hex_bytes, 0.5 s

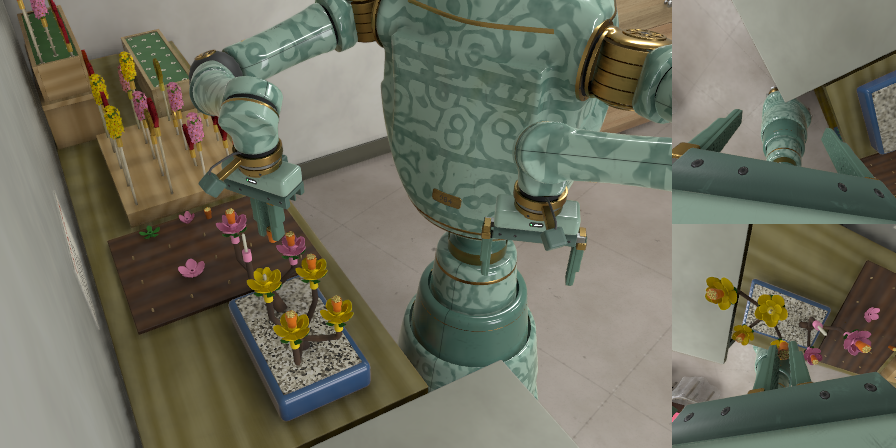R -135 638 782, 1 100 1, -86 0 52, 15. L 246 688 719, 0 100 0, -97 1 24, 110. Base. Camera 949, -4 63 78, 100 6 0

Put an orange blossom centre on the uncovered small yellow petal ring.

9FE79E884800800800FF2800800800800800800000800800800
